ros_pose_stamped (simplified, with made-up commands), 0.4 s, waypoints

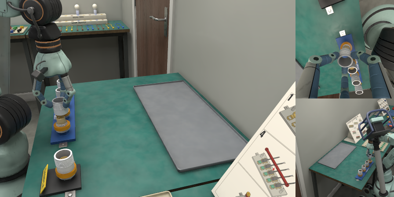R 155 -35 117, 0 1 -100, -69 72 0, 34, tips 0 -24 146, 22 13 146, -22 13 146. Base. Camera 237 -691 444, 23 86 -46, 97 -26 0
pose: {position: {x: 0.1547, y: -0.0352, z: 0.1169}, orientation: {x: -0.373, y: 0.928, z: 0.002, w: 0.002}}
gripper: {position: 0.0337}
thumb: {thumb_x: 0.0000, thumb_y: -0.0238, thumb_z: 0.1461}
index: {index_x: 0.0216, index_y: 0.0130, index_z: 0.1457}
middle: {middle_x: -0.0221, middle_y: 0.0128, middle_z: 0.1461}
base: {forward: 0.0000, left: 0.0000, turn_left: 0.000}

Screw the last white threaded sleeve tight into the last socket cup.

pose: {position: {x: 0.1505, y: -0.0360, z: 0.1100}, orientation: {x: -0.438, y: 0.899, z: 0.001, w: 0.003}}
gripper: {position: 0.0190}
thumb: {thumb_x: 0.0000, thumb_y: -0.0119, thumb_z: 0.1419}
index: {index_x: 0.0079, index_y: 0.0057, index_z: 0.1397}
middle: {middle_x: -0.0079, middle_y: 0.0032, middle_z: 0.1391}
base: {forward: -0.0002, left: 0.0001, turn_left: 0.000}
